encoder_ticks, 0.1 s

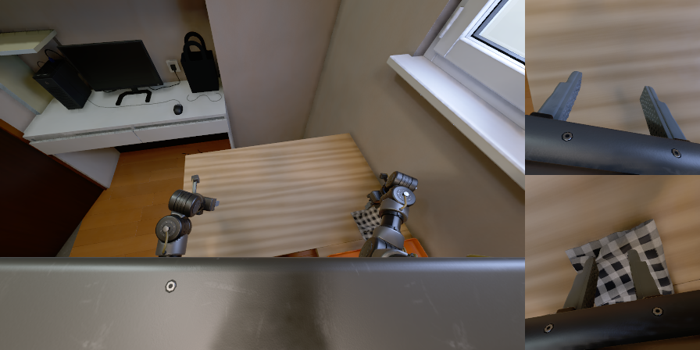R joints 13 10 32 77 -2 -95 -38, 427 -515 69, -4 0 -100, 10 -100 0, 36. L joints -10 0 0 118 -18 -83 8, 419 233 146, 42 -3 -91, -17 -98 -5, 70. Torso joints 943. Base. Head 0 58. Camera 119 0 844, 53 0 -85, 0 -100 0
2193,2162,2418,2922,2027,969,1621,36,1929,2052,2053,3396,1840,1104,2136,70,943,0,0,2048,2048,2709

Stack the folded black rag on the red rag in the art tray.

2192,2163,2404,2917,2075,974,1689,36,1929,2052,2053,3396,1840,1104,2135,70,943,0,0,2048,2048,2709
